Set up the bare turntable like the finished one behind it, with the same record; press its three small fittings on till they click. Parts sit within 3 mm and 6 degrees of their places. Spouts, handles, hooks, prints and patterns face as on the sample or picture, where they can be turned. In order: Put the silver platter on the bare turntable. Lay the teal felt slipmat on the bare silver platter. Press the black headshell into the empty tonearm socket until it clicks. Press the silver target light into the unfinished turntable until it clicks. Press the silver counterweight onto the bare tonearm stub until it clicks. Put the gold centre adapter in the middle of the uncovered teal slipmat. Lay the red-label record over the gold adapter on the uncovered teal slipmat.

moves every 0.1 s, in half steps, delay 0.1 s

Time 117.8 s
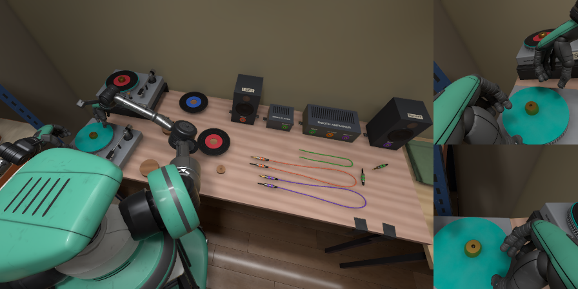C556 R366686405480594473436508576034t515521625i521570626m504569625r488570622l472571610e466659366 L345674374524591533540522411039t515486625i521432625m504431625r487431621l472424609e304653259

R550498513486566496500t500504500i500497500m500498500 L526510528485444468500t500489500l500504500
R550498513484564496500t500502499i500497499 L526510526485444470500t500493499i500505499m500504499l500502500
R550498513482564496500t501508498i500495499m500497499 L526512526483444470500t500498500i500501500m500501500
R550498513480566498500t500502500i500501500m500499500 L524512526483444470500t500497499i500501500m500501500e539506573
R550498513480564498500i500501501m500501500 L524514526481446468500t500499500i500497500m500499500e541502571
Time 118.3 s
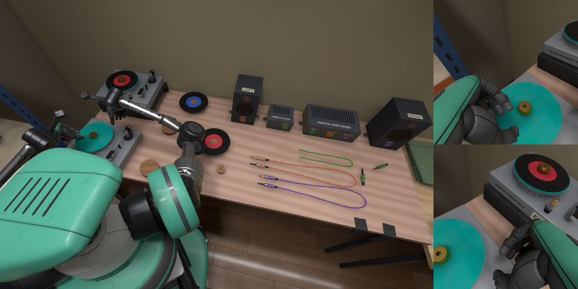C556 R379685408467592476489521597022t515529623i521565625m504566625r488567622l472569610e474660366 L352676381532588535581494441025t515474624i521436625m504434625r487432621l472430609e311657277

R550500513478564498500m500501500e508494502 L526512526481446470500i500498500
R550502513476562498500 L526514526479446470500
R548498515474562500500 L524512528479446470500
R548502513472562500500 L524514526477448468500
R548502513472560500500 L524514526477448468500
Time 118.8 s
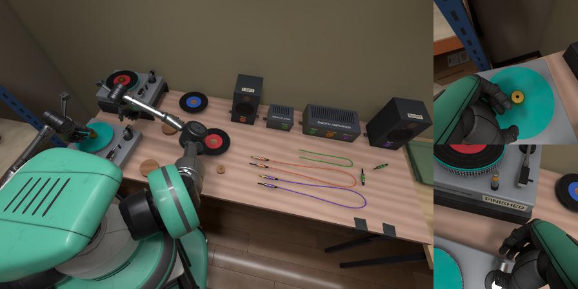C556 R392685412455587480542540581025t515527624i521567626m504567625r488567622l472569610e476660366 L359680387538585536592463489025t515473624i521433625m504433625r487432621l472430609e324658295

R548502511470558501500 L526514526477450468500
R544502511472552500500e506492502 L524514524480454472500e543478541
R538502509476544502500e512482506 L520512520482460476500e527464532
R528500508482532502500e514480506 L512506514488472484500e516468520
R518498504488520500500e508484504 L506504508492482490500e512482512
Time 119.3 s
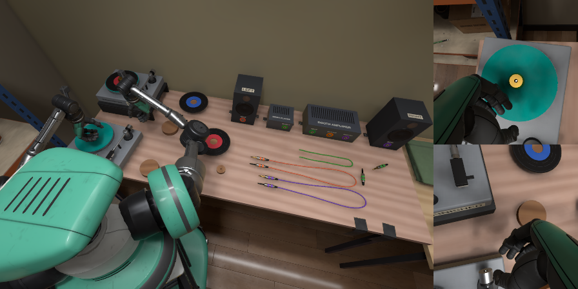C556 R402686415445582484571556543025t515527624i521567626m504567625r488567622l472569610e478659367 L365683393545582537576444533025t515473624i521433625m504433625r487432621l472430609e336655306

R508498502494510500500 L502502502496492494500e506492506
R502498500 L500500500
hold
hold
B499498497
B495492488
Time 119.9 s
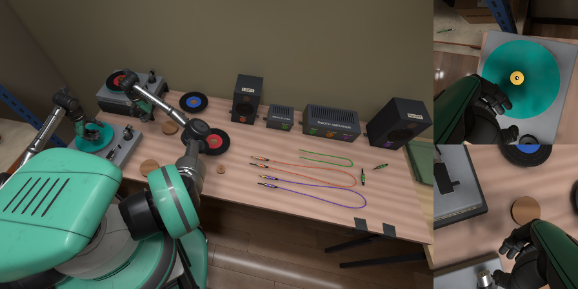C556 R404686415443581485573558536025t515527624i521567626m504567625r488567622l472569610e479657367 L366684394546581537572442538025t515473624i521433625m504433625r487432621l472430609e337652308

B490484474
R508498500500500500500 B485476460
B480469449
B476463441
B473460435
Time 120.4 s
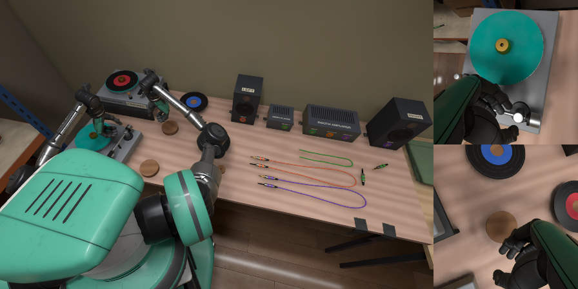C556 R430686416443581490577558528025t515527624i521567626m504567625r488567622l472569610e500657360 L390684399550581532575442530025t515473624i521433625m504433625r487432621l472430609e353652316

R502498496 B473459432
B473460432
B475462436
B477465443
B481471452
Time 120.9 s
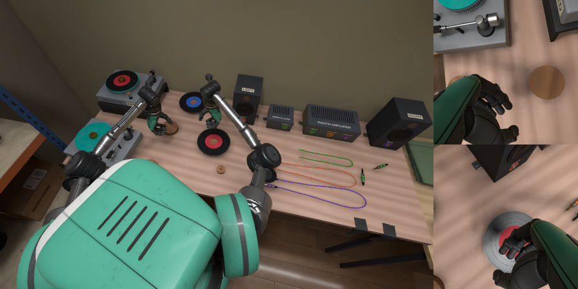C556 R491686407442581504581558509025t515527624i521567626m504567625r488567622l472569610e545657336 L448684400555581519581442512025t515473624i521433625m504433625r487432621l472430609e392652328

B486478463
B491486477
B497494491
hold
hold
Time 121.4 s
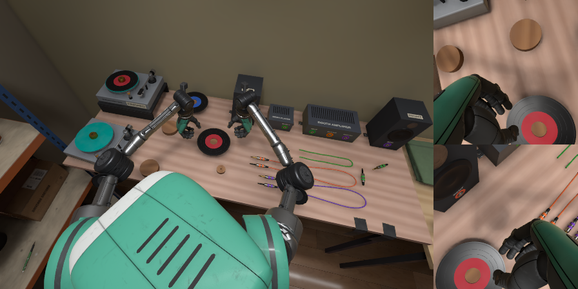C556 R520685396442581511581558500025t515527624i521567626m504567625r488567622l472569610e565657321 L476683394557581513582443502025t515473624i521433625m504433625r487432621l472430609e412652330

hold
hold
R504500498 L504500498
R500510502 L500510502e496496500
R496526508 L498526508e494494500
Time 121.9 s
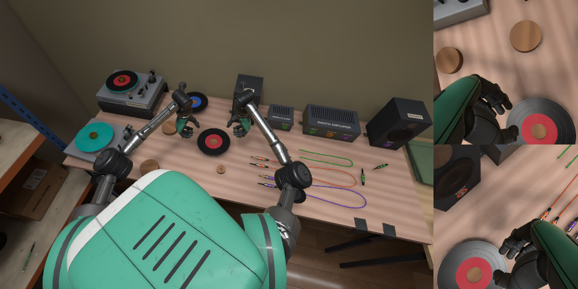C556 R519686397443581511582558500025t515527624i521567626m504567625r488567622l472569610e564657321 L475684395557581513582442502025t515473624i521433625m504433625r487432621l472430609e411652330

R496552514 L498550514e500504500
R498572518 L502570516
R500584518 L508580516500498500500
R502580518 L508578514
R500564512 L506562508
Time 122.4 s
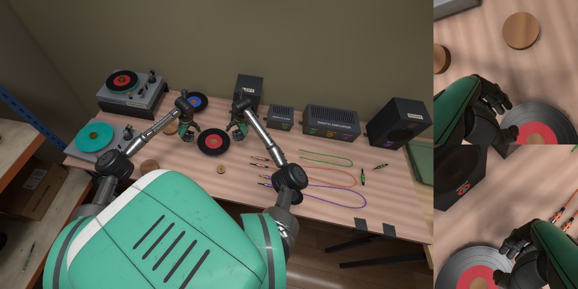C556 R518700401443581511582558500025t515527624i521567626m504567625r488567622l472569610e562662321 L475698399557581513582442503025t515473624i521433625m504433625r487432621l472430609e413655330

R500542508 L502542504
R500520502502500500500 L500520502
hold
L500498500
R500498500
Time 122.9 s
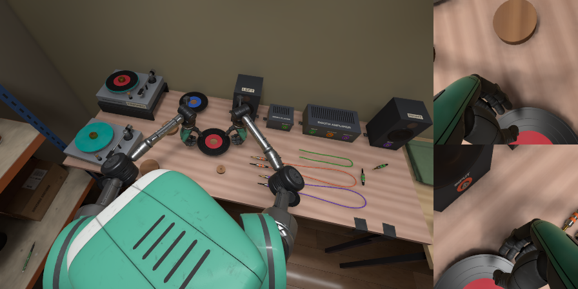C556 R518710403442581511582558500025t515527624i521567626m504567625r488567622l472569610e560665320 L476707400557581513581442503025t515473624i521433625m504433625r487432621l472430609e415659329

hold
hold
R498498500 L498498500
hold
R498498500
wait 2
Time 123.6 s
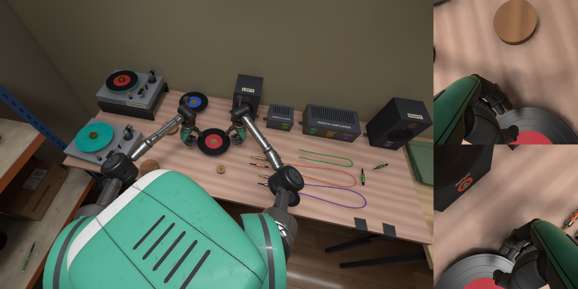C556 R518710403442581511582558500025t515527624i521567626m504567625r488567622l472569610e560665320 L476707400557581514581442503025t515473624i521433625m504433625r487432621l472430609e415658329

hold
R500508498 L500510500
R500518498 L500520500500500502500
R500528498498498500500 L500530500
R498530498 L504530500
R492524498 L508526498
